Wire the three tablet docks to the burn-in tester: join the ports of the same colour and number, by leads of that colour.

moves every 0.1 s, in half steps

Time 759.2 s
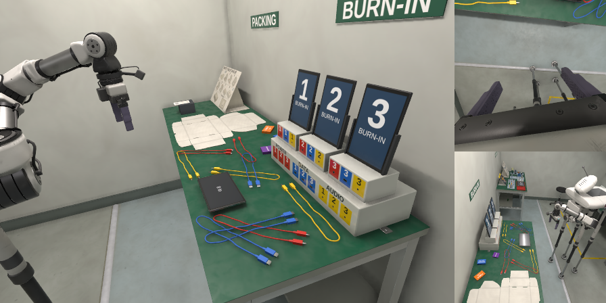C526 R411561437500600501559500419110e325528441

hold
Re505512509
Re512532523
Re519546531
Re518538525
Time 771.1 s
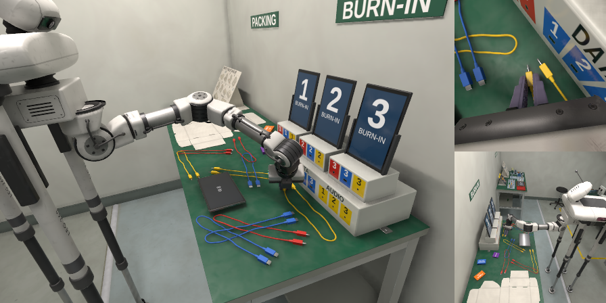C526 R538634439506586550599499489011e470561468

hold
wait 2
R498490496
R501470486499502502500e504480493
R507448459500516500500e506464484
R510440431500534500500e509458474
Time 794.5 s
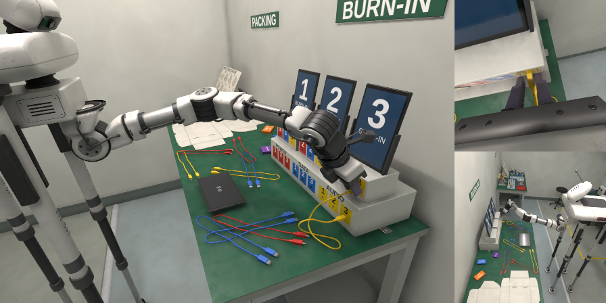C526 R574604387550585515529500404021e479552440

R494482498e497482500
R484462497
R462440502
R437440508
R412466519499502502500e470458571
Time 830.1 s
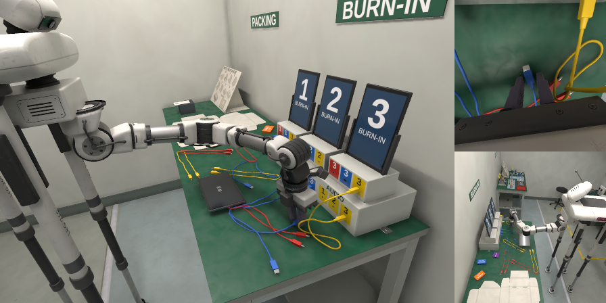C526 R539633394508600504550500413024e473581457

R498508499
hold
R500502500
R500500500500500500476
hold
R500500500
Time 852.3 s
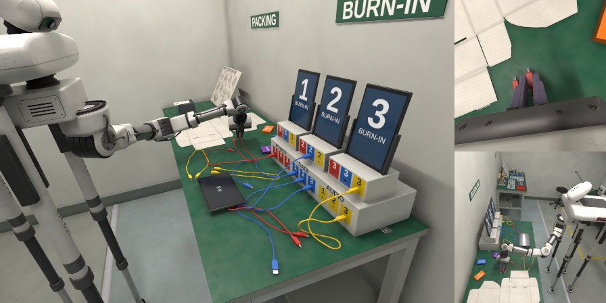C526 R503628555496587550600500509011e419592506

R513432415500530500500e480488509
R514442401499542502500e474490510
R516454392499554502500e472498508
R517462385499560502500e476502507
R520470382500562500500e481502505
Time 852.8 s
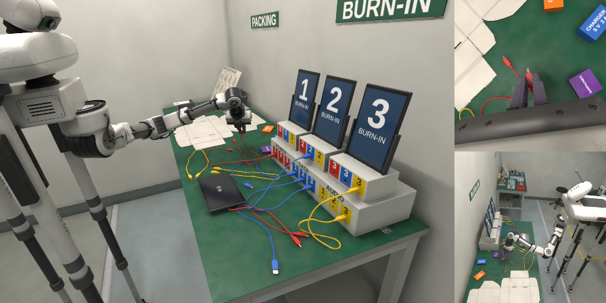C526 R507614530515586548595500470011e413590508

R521476380500560500500e487502503
R522484378497560500500e496506499
R523492377497562500500e503508497
R526500377499562502500e509510495
R529510376500562500500e516512493
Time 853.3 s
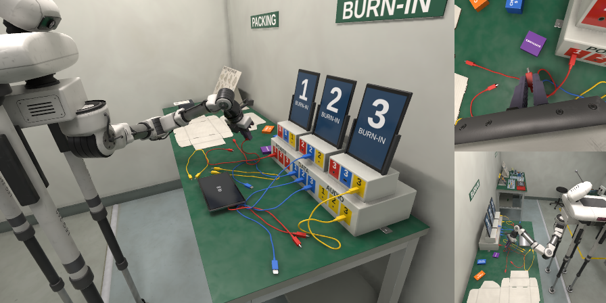C526 R512610502536586535570500429011e412591508

R536524380498558499500e526516488
R542538389498552499500e531520484
R547554412499540502500e538524479
R548564438500526500500e533526478
R541562469e522524482
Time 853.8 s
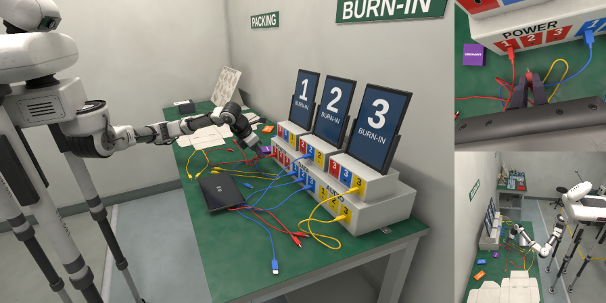C526 R523619475547587517533500405011e420597504

R529548490
R514526501
R504508501
R499500502500500500500
hold
R502498501
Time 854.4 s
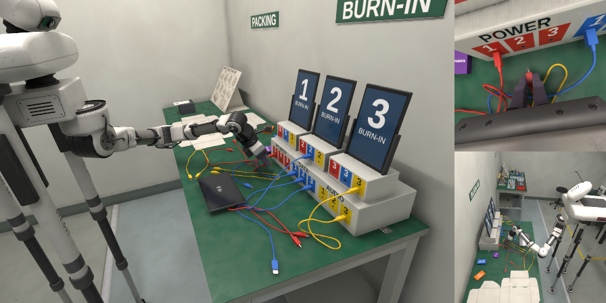C526 R528628472548587515530500405011e422599502

R513492503
R525488507499500502500
R528492510
R526498509
R523500506
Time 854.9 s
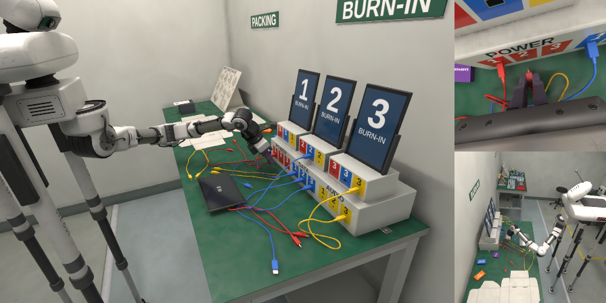C526 R533626474547587515530500405011e426597501

R522498505
R516500506
R512500505
R510500503
R512500502
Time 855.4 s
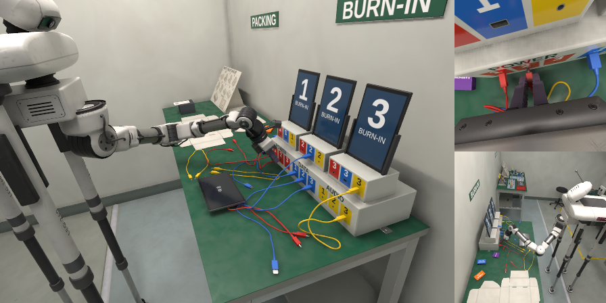C526 R537626475547587515530500405011e429596500

R513500503
R515500504
R516500506
R518500507e507490501
R518500507
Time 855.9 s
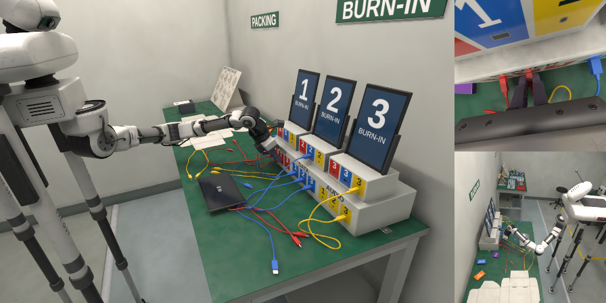C526 R539626476546588514530500405011e431595499

R521500507501500496500
hold
hold
R509500502
R500500500
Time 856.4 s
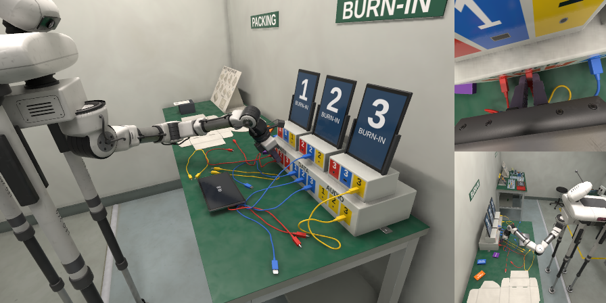C526 R539626476546588514530500405011e431595499

R497500497
hold
hold
R498498499500502500510
hold
hold
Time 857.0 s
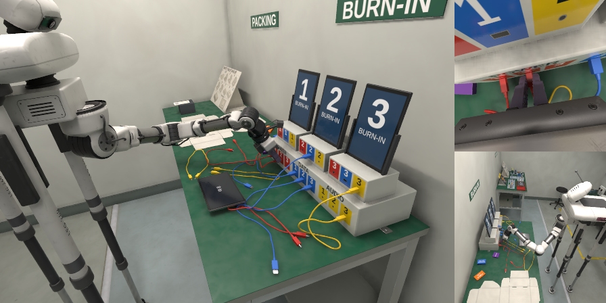C526 R539626476548587515529500404016e430596500

hold
hold
hold
R488488495
R472472487500504500500
R452462473500524500500
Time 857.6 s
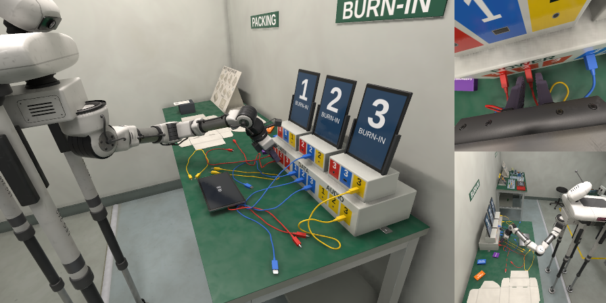C526 R538624475548587514529500404021e428595501

R438464459500548500500e448494525
R427474450500570500500e434500526
R422486444500584500503e431510521
R420498440497592500500e436514515
R420506440497592500500
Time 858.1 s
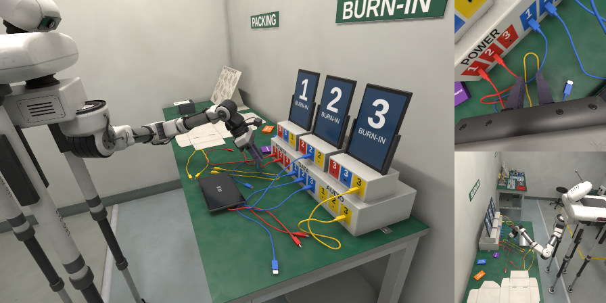C526 R518618462547587485468500405024e413596506

R423518439498582499500
R430528443500566500500
R452536455499540502500
R473534470499518502500
R489522485
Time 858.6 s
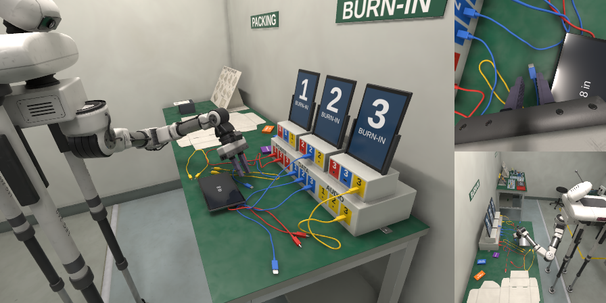C526 R504625449535587464428500431024e405603505

hold
R500502500
hold
hold
hold
R505514497
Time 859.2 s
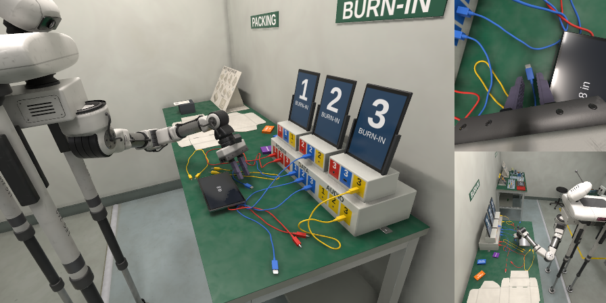C526 R503626449534587464428500431024e405603505

R509530495e504508495
R509536492e502510494
R508530494
R505522494500498500500
R503516497
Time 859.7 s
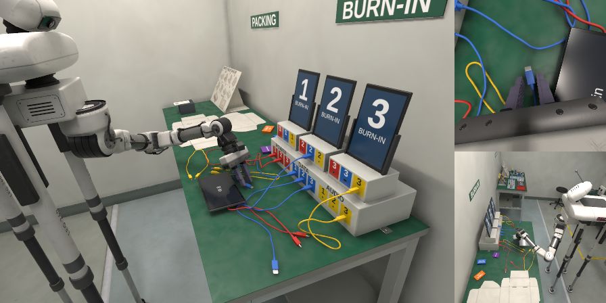C526 R505633447534587464428500431024e406606503

R501512498
R500510500
hold
hold
R500504500500500500476
hold
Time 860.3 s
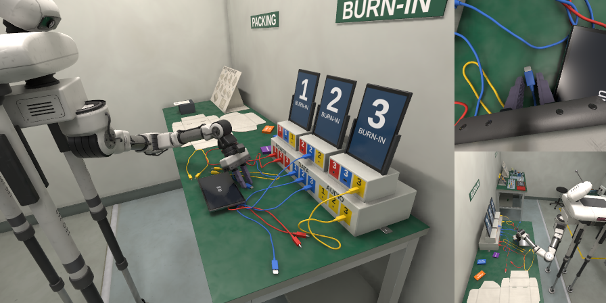C526 R506635447535586464428500430024e405607503

hold
hold
hold
hold
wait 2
R498482499
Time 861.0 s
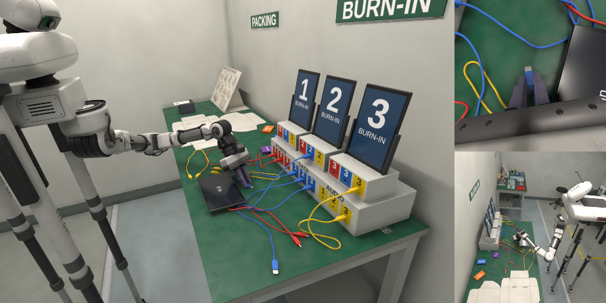C526 R506635447536586464428501430014e405607503

R502458501500496503500
R513428513500476500500
R522410526500452500500e523452516
R533404542500430500500e527442517
R544412554500416500500e538440513
